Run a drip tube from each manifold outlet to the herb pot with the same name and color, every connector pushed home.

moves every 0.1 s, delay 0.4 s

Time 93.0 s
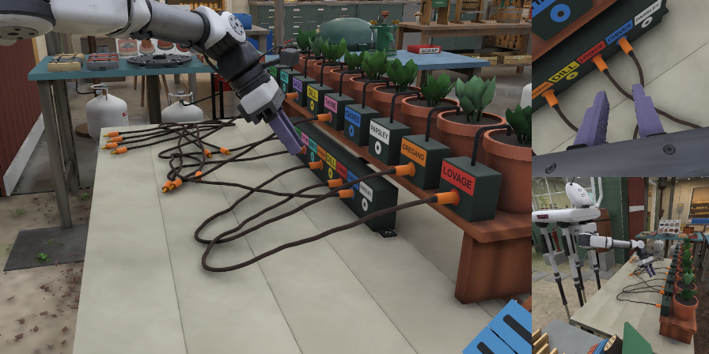C521 R508570469554583486475500403027e431504402

R460511534500534502500e525500552
R460514534500533501500e522505550
R460518535501533501500e517503550
R461522535501532501500e514504549
R464524534501530501500e510503545
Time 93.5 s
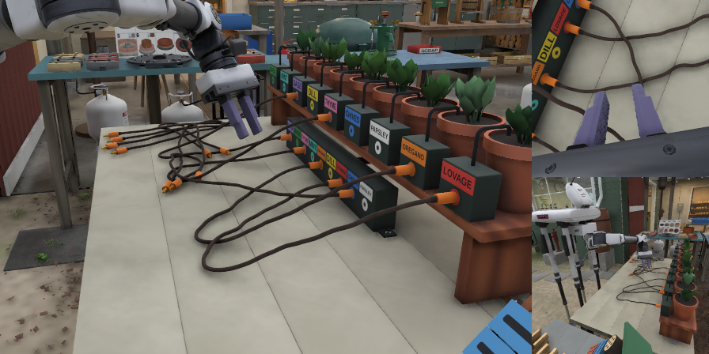C521 R489570483539584462430500429027e442504419

R468524530500525501500e503488546
R476520523500518501500e488456552
R485512516501513500500e478443551
R493504509e482462532
R498501504501503500500e493487511
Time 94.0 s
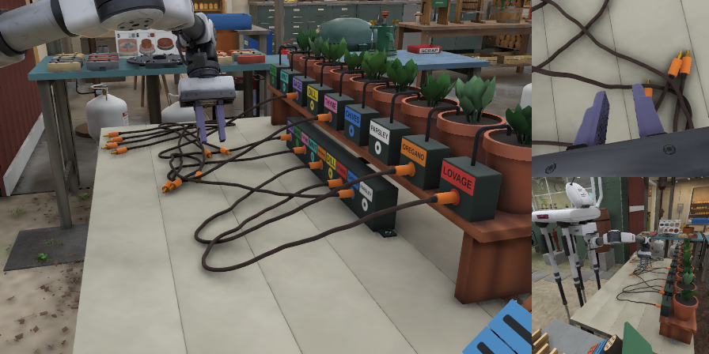C521 R468580502510584447402500481027e450504448

R500501500e499498500
hold
hold
R501505493501500500492
R502511486502501500500
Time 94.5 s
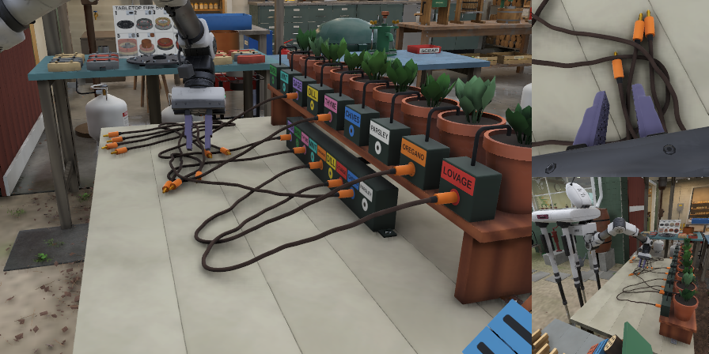C521 R462585507502585447400500497027e444488462

R502516479503502500500e499498485
R502517478503503500500e498496486
R501516482503502500500e498496490
R501515488502501500500e499498496
R500514493e500500502
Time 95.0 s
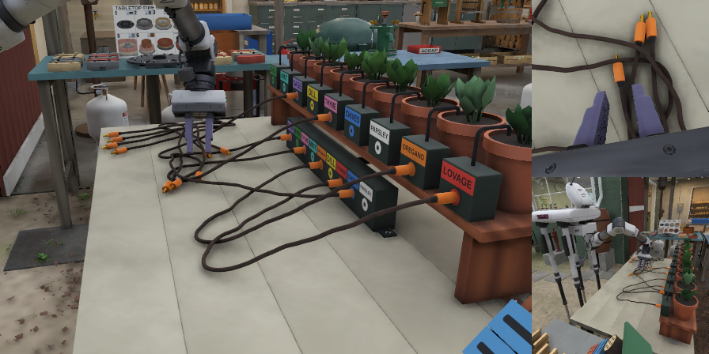C521 R463587504501586448400500498025e444488458

R500512496e500500505
R500507498
hold
R500503499
hold
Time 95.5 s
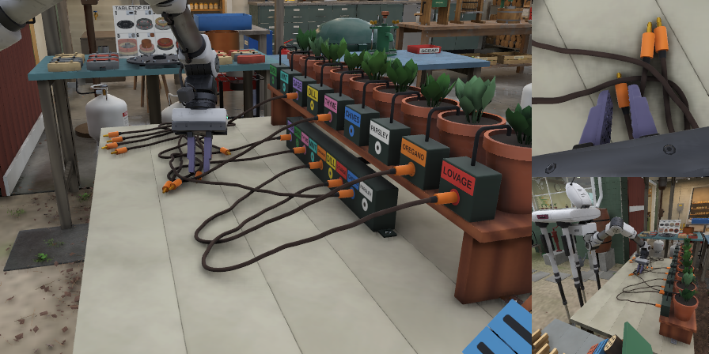C521 R463595497500587451400500500019e443487457

R500503499
R500503499500500500481
hold
hold
hold
